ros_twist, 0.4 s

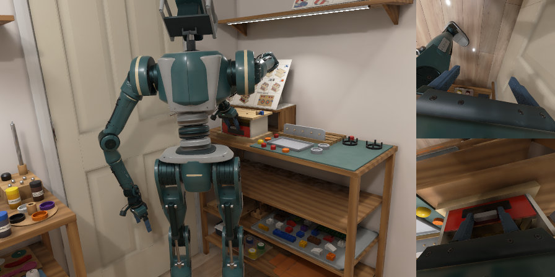R 460 -138 935, 37 -31 -88, 64 77 0, 54. L 130 327 514, 14 -14 -98, 72 70 0, 110. Base. Camera -1325 -215 1387, 95 12 -28, 11 -99 -6

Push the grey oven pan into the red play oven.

right_twist: {linear: {x: -0.001, y: -0.002, z: 0.003}, angular: {x: 0.00, y: 0.00, z: 0.00}}
right_gripper: {position: 0.059}
left_twist: {linear: {x: 0.000, y: 0.000, z: 0.000}, angular: {x: 0.00, y: 0.00, z: 0.00}}
left_gripper: {position: 0.110}
cmd_vel: {linear: {x: 0.000, y: 0.000}, angular: {z: 0.000}}
